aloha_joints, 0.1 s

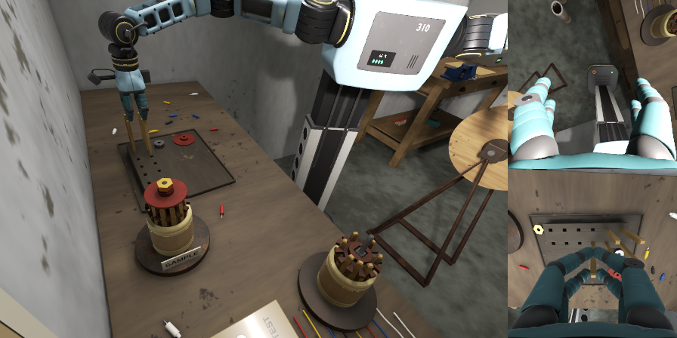R joints 78 120 -97 76 -79 74 -75, 143 -721 1018, 0 0 -100, -88 -47 0, 0, tips 19 -5 131, 19 8 131, -19 13 131, -19 -10 132. L joints 120 43 -93 104 -64 101 -27, 421 149 1259, 0 0 -100, 0 -100 0, 112, tips 19 66 131, 19 -66 131, -19 -66 131, -19 66 131. Torso joints 807. Base. Camera 819 -469 1390, -76 13 -63, 7 99 11
[2.100, 0.752, -1.623, 1.809, -1.121, 1.771, -0.478, 1.00, 0.019, 0.066, 0.131, 0.019, -0.066, 0.131, -0.019, -0.066, 0.131, -0.019, 0.066, 0.131, 1.359, 2.098, -1.696, 1.320, -1.384, 1.296, -1.304, 0.00, 0.019, -0.005, 0.131, 0.019, 0.008, 0.131, -0.019, 0.013, 0.131, -0.019, -0.010, 0.132, 0.807, 0.000, 0.000, 0.000]

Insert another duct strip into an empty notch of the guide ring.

[2.100, 0.753, -1.623, 1.809, -1.122, 1.771, -0.479, 1.00, 0.019, 0.066, 0.131, 0.019, -0.066, 0.131, -0.019, -0.066, 0.131, -0.019, 0.066, 0.131, 1.326, 2.138, -1.572, 1.466, -1.416, 1.375, -1.181, 0.00, 0.019, -0.002, 0.130, 0.019, 0.005, 0.130, -0.019, 0.006, 0.129, -0.019, -0.003, 0.128, 0.808, 0.000, 0.000, 0.000]
